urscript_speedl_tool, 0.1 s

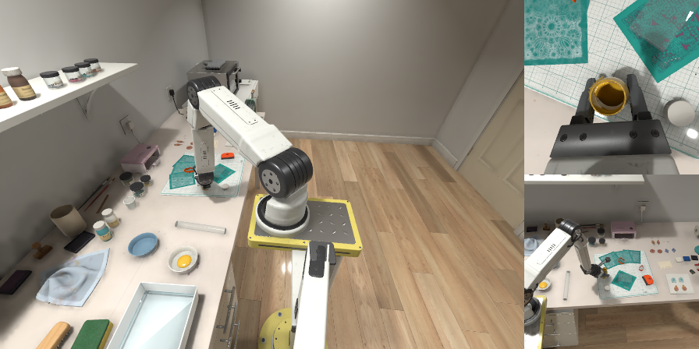R -268 668 801, -28 72 64, 92 0 40, 37. Camera 1459, 0 61 79, 100 0 0

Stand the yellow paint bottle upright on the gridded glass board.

speedl(in_tool([-0.006, 0.000, 0.005, 0.00, 0.00, 0.00]), a=5)
rq_move(127)
